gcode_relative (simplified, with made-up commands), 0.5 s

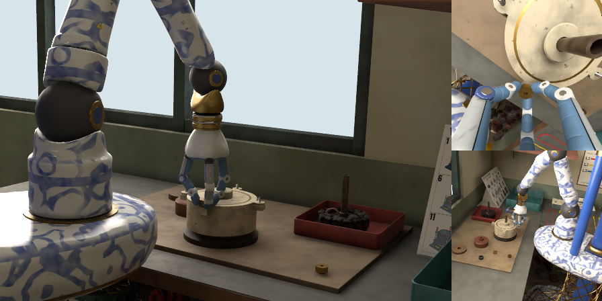R 374 40 115, 1 0 -100, 53 -85 0, 18, tips 0 -19 146, 13 9 146, -13 9 146. Base. Camera -406 -1039 473, 60 78 -19, 80 -60 3

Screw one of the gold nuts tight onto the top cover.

G91 G1 X0.3 Y-0.5 Z0.0 A0.0 B0.1 C-38.3 S3.3
